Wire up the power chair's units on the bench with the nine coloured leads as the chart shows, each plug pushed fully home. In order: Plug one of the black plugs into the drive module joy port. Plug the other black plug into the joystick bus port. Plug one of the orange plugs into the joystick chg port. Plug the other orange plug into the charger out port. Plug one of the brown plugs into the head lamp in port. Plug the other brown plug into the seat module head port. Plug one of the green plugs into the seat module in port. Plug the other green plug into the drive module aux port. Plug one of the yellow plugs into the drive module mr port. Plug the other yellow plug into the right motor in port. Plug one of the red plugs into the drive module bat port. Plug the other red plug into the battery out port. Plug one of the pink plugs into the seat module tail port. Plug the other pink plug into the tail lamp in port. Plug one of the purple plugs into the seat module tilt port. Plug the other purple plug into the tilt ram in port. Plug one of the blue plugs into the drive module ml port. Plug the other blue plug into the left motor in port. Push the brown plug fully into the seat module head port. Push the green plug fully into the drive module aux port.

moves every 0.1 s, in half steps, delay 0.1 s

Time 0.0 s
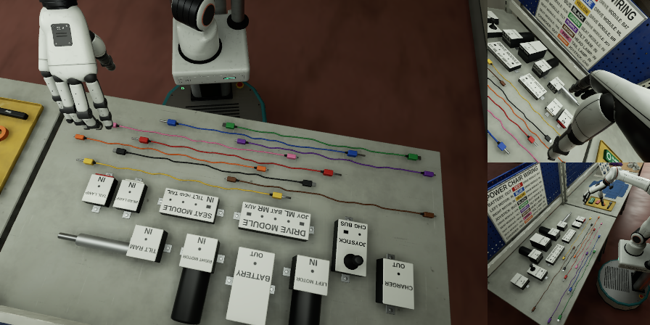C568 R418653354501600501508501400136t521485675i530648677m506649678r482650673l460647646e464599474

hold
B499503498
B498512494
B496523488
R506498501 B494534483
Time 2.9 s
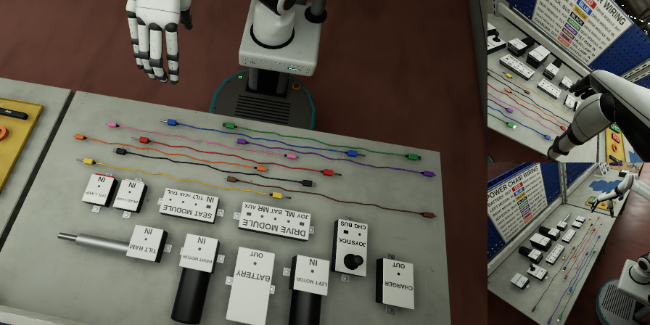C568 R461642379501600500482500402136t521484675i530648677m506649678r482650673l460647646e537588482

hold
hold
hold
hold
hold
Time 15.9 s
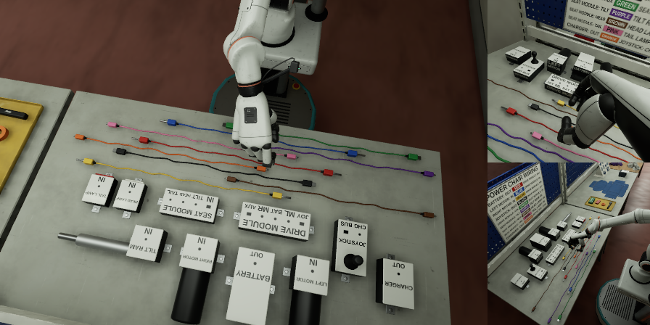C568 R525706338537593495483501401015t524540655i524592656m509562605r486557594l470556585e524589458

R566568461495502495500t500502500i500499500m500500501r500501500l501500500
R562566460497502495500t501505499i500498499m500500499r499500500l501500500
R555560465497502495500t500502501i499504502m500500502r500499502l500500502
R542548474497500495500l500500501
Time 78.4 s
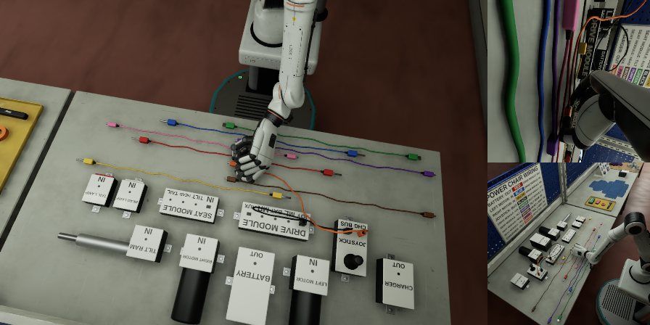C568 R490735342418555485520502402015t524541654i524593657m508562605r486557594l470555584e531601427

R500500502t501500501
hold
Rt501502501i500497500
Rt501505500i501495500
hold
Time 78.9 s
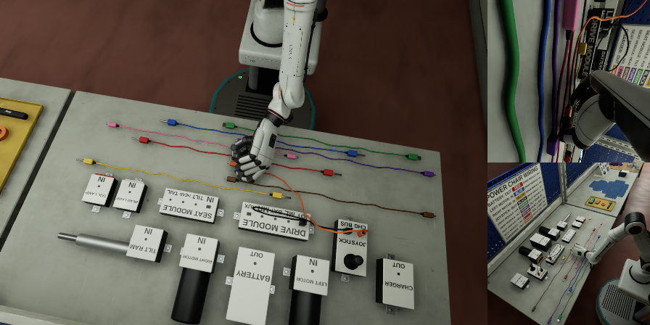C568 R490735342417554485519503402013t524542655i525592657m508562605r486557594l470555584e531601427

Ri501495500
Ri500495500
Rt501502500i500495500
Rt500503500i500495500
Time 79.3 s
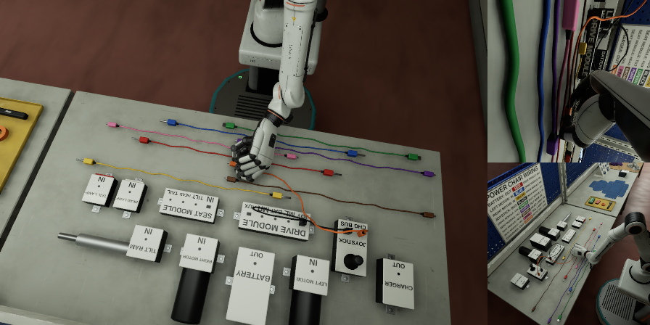C568 R490735342417554485520502402007t524545655i525586657m508562606r486557594l470555584e531601427

Rt500504500i500494500
Rt501504500i501494500
Rt501500499i500499499
Rt502507497i502493496m500500498r500500498l500500499
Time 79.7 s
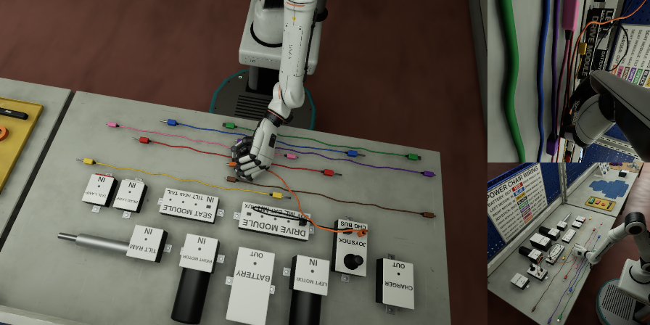C568 R490735342417554485520502402003t523547656i526582658m508562605r486557594l470555584e531601427

Rt502514493i502486492m500499495r500500496l500500496
Rt503519492i503482491r500500496l501501496
Rm500500495r500500496l501501496
Rt503516493i503486493m500500495r500500496l501501496
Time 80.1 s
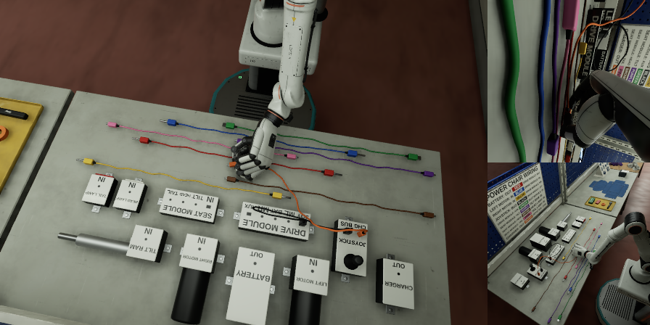C568 R490735342417554485520502402000t523548655i526579656m509561601r486557590l470556581e531601426

Rt503518491i503484491r500500496
Rm500500496r500501496l500501497
R500496502t504519491m500500496r500501496l500501497
R508476502m500500496r500501496l500501497
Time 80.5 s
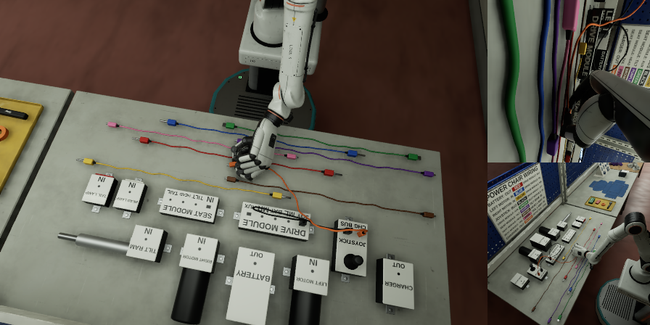C568 R490735342417554485520502402000t523549655i526579656m509561595r486557585l470557576e531601427

R524456503t503515494i502488494m500500496r500501496l500501497
R554448505500502492500t503512495i502490495m500501497
R583454505501504484500t502509496i501492497m500501497r499502498l500501498
R597466504504506480500t503511495i502491496m500502498l500501499
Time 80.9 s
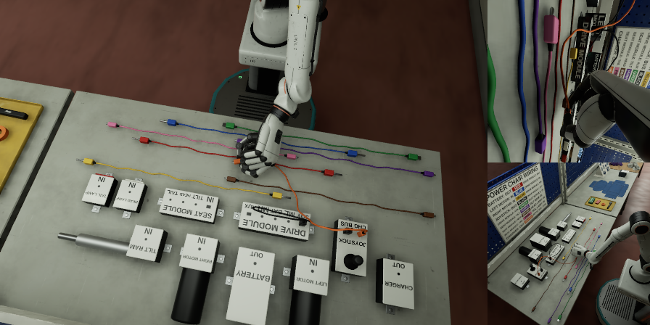C568 R499727343419557485519501402001t523549655i526579656m509562590r486558581l469558573e534595437

R605478504505506478500t503513494i502489494m500502499r499502499
R604486504503506474500t503514493i503487493r500502499
R604490502504508472500t503516492i503486492
R604492500504508472500t503518492i503485492
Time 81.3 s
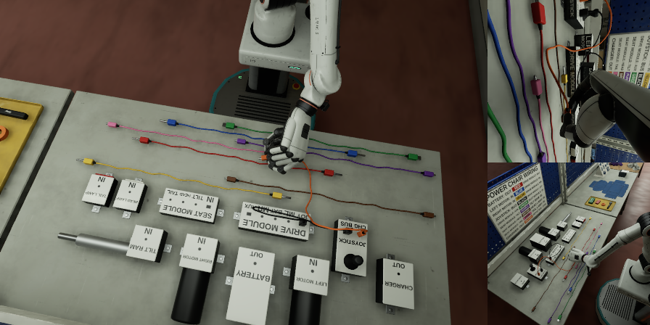C568 R522724343430570490514501401001t523549655i527579656m509564589r486561580l469559572e539593444

R603496497504506470500t503518491i502484491
R603496495502506470500
R603496495502506470500
R604498493502506470500
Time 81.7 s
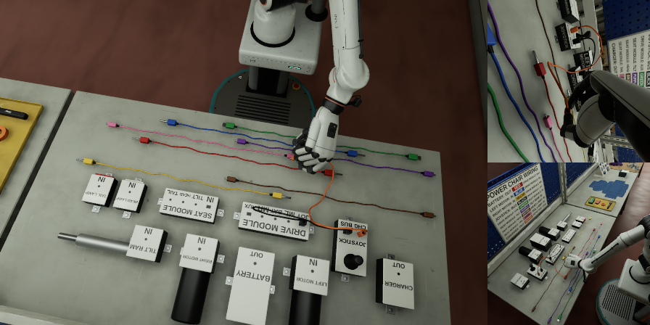C568 R546724343445583495509500400001t523549655i528579656m509564589r486561579l469559572e543593444

R604496489502506470500
R603494487502506470500
R601494485500506469500
R598492480500506469500
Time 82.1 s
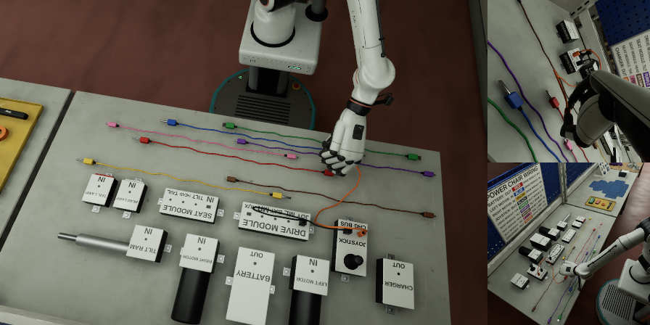C568 R570724340463593498504500400001t522549655i527579656m509564589r486561579l469559572e547595442

R600488474500506469500
R596486469500506471500
R594482463498506471500
R584472450498506469500
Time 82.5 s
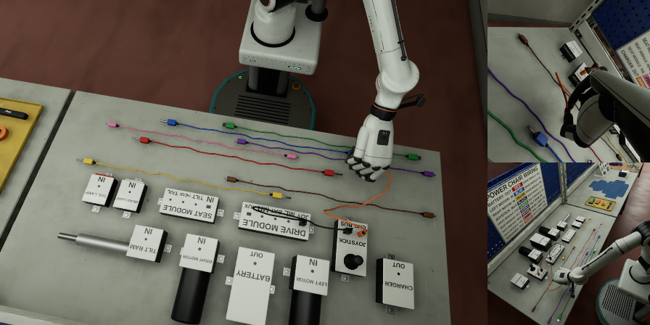C568 R593722334483599499499499400001t522549655i527579656m509564589r486561579l469559572e552599438

R574466440498506469500
R557460426496506471500t505518492
R540458417496506471500
R520458408494506470500
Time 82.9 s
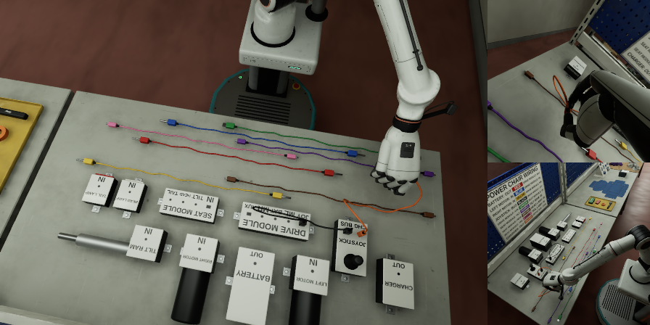C568 R609715319504600499494499400001t523549655i527579656m509564589r486561579l469559572e555603430

R505462401494506470500
R495468399494506470500
R487476397494506470500
R482482394492506472500
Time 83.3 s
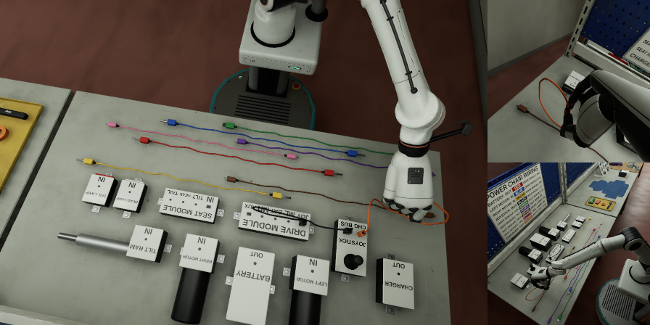C568 R613708297525597496489498401001t523549655i527579657m509564589r486561579l469559572e553611419

R479488395492506472500
R477494395492506472500
R475502397492508472500
R474512402493508476500
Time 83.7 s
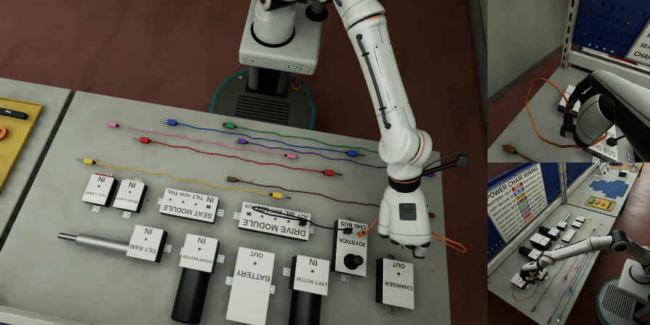C568 R610706274543590491485498401001t523549655i527579657m509564589r486561579l469559572e550624406

R477522415492506480500
R484528441
R489530467
R495518487497502497500
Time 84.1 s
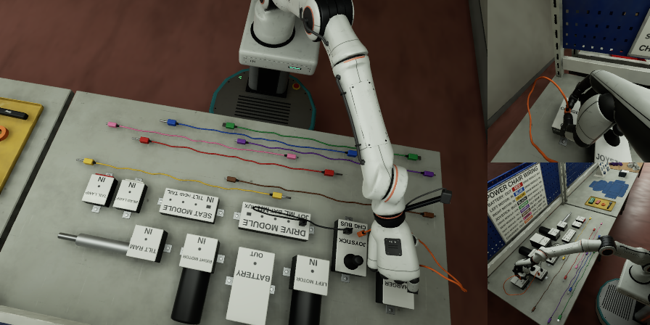C568 R607712258552584488482497402001t523549655i527579657m509564589r486561579l469559572e549638396

hold
R496498501t505516493i502485492
Rt505512495i501489494m500500499r499501499
Rt504508496i499492496
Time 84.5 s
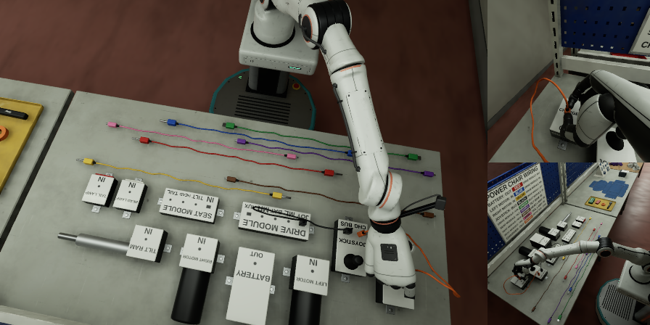C568 R607713256553584487482496402001t524549655i529579657m509564589r486561579l469559572e549639396

hold
Rt503509496
Ri501493497m500500501
hold
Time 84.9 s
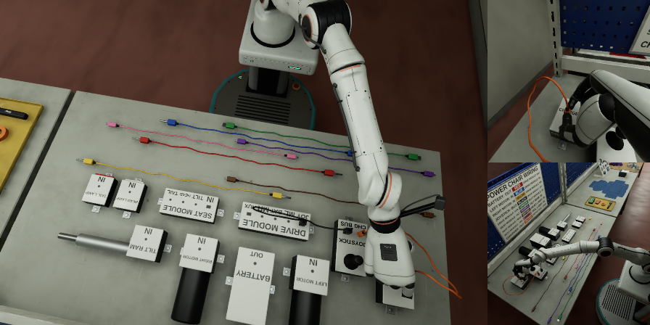C568 R607713256553584487481496402002t525548655i526579656m509564588r485562579l469559572e549639396

hold
hold
hold
hold
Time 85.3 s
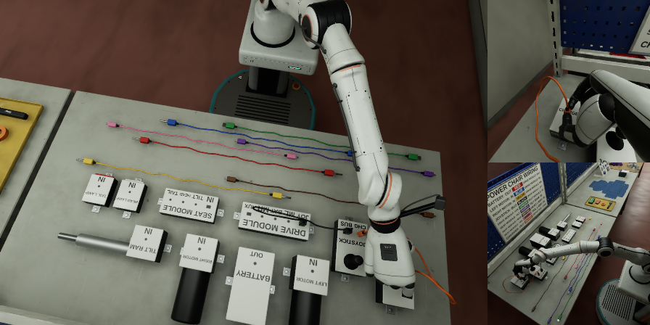C568 R607713256553584487481496402002t525548655i526579657m509564589r485562579l469559572e549639396

hold
hold
hold
hold
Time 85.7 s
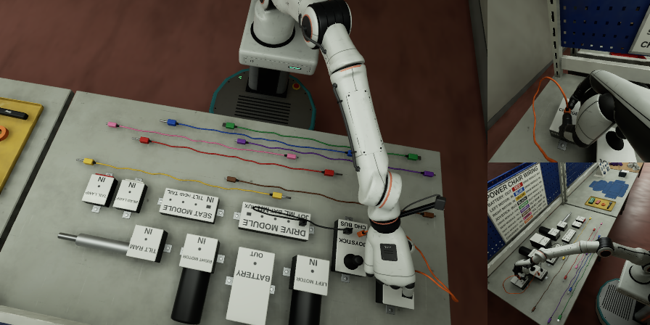C568 R607713256553584487481496402002t525548655i526579657m509564589r485562579l469559572e549639396

hold
hold
Rt501510496
R498506498498496500500
R497520493496490499500
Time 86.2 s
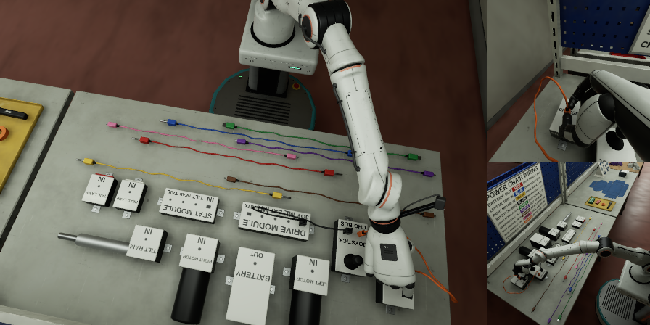C568 R607714256553584487483495402002t524548655i526579657m509564589r485562579l469559572e549640396

R497528493496490499500i502492496
R498520498t502512495i502490495
R500512502t502514494i502488494
R500510502t502513494i502489494
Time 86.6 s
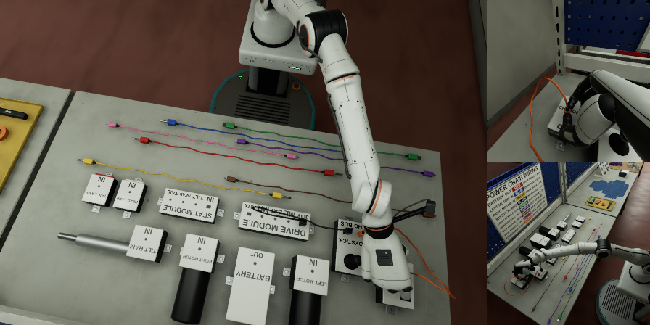C568 R607719255554583488487494401002t524548655i526579657m509564589r485562579l469559572e548644394

R500510502t502509496i502492496m500500499
R500506502
R497504503t502510496
Rt502512495i501490495m500500501
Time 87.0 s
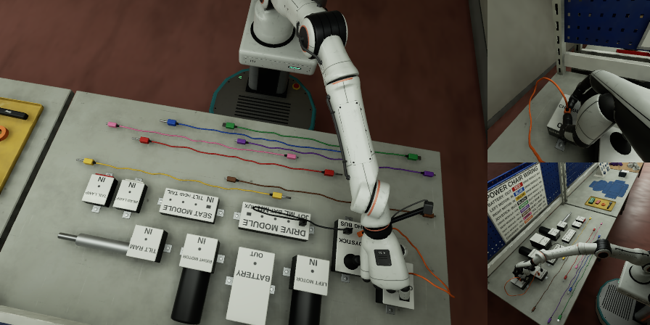C568 R607721255554583488487494401002t524548655i527579656m509564588r485562579l469559572e548645393

Rt502514494i502489494
Rt502516493i502487493
Rt502517492i502486492
Rt502519491i502484491
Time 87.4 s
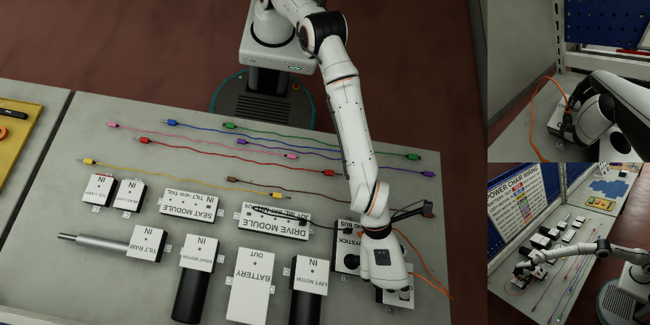C568 R607721255554583488487494401002t524548655i526579656m509564589r485562579l469559572e548645393

hold
Rt502519492
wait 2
R500506502
R500510502
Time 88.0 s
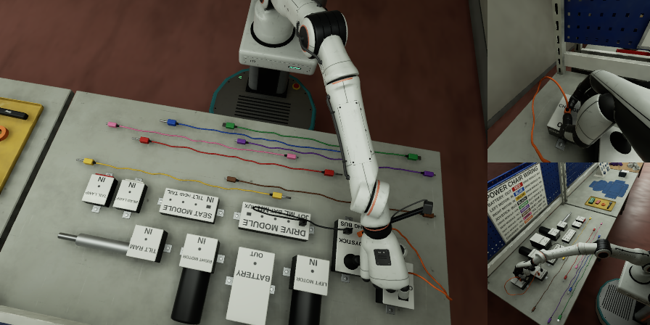C568 R607721255554583488487494401002t524548655i526579656m509564589r485562579l469559572e548645393

R500514502
R499518504
R499522504
R500524502
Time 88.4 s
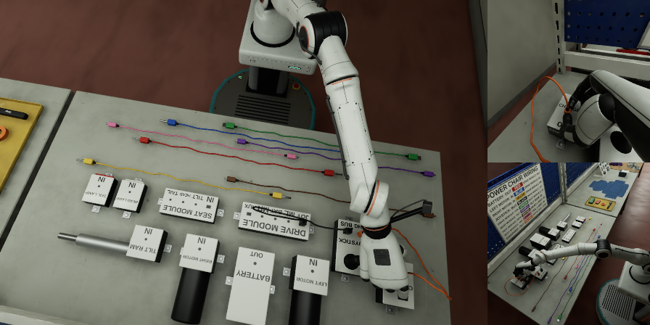C568 R607722255554583487487493401002t524548655i526579656m509564589r485562579l469559572e548645393

R500526502
R499526504
R499520504
hold
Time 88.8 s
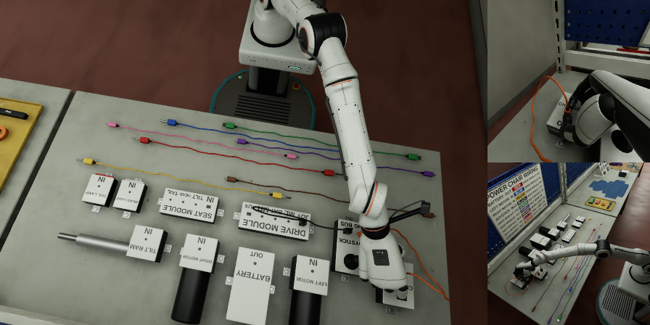C568 R607723255554583487487493401002t525548655i526579656m509564589r485562579l469559572e548646393

hold
hold
hold
hold
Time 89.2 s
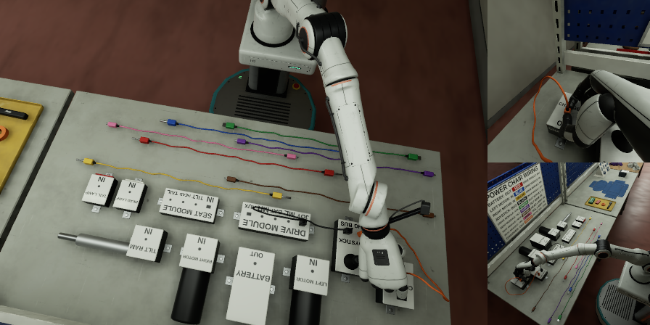C568 R607723255554583487487493401002t525548655i526579656m509564589r485562579l469559572e548646393

R500508502t501517493i503486493
R500498502t500508497i501493497
R500496500t500499500i499500500
Ri498501500
Rt501498500i500502500
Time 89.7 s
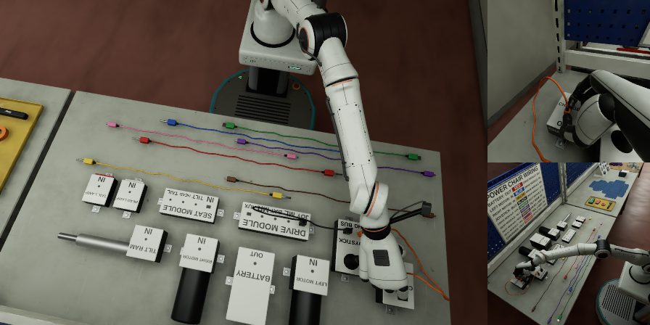C568 R607723255554583488487494401004t524546655i526579656m509564589r485562579l469559572e548646393

Rt500498500i500502500
Rt500496500i500504500
R497492503t500492501i499510500m500498507r500497506l501498505
R489472506t500496499m500499508r500498505l500498504
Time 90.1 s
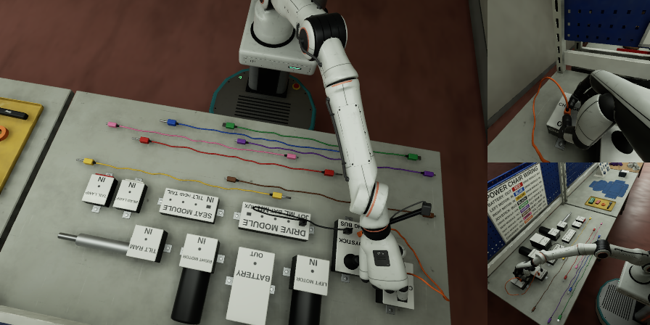C568 R607723255554583488487494401009t524543655i526583656m509564589r485561579l469559572e548646393

R478448508t500500499i499506500m500500508r500497509l501497508
R467424509t500503499m500500508r500499506l501499505
R460412514502500502500m500499507r500500505l501500504
R448410522502498509500m500500503r500500503l501500502
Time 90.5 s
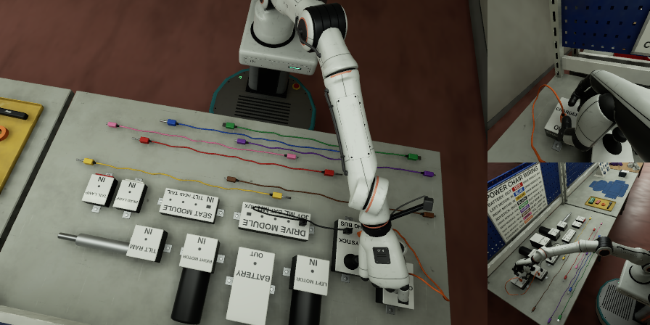C568 R602711256554583487486493401014t525541654i525591656m509562601r485558589l469556580e545636397

R438422532505498517500m500500503r500500503l500500502
R425448543505496526500l500500502
R419474552506496532500r500499502l500500502
R416490558507496534500r500499502
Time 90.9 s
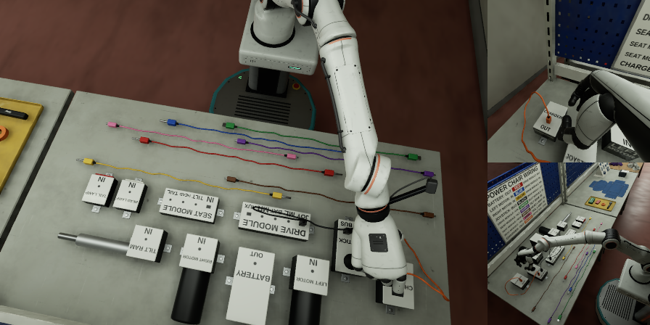C568 R587697263542590489489494401013t525542654i525591656m509562605r486558592l469556583e540621405

R414494559507496536500l501499501
R414496559506494538500l501499501
R416498560506494538500
R416498560506496538500
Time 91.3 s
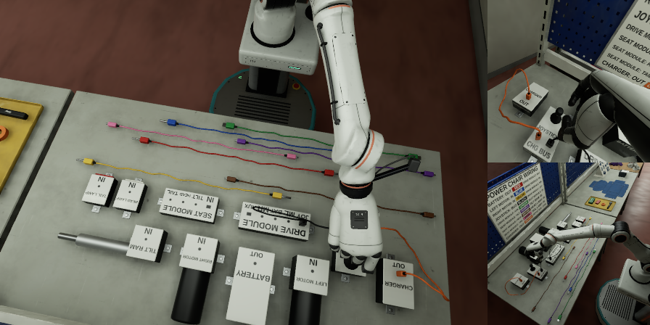C568 R567696276518598493494494400013t525542654i525591656m509562605r486557594l470555584e537610415

R416500560506496538500
R416502560506496540500
R416504560504496540500
R416506560504496538500
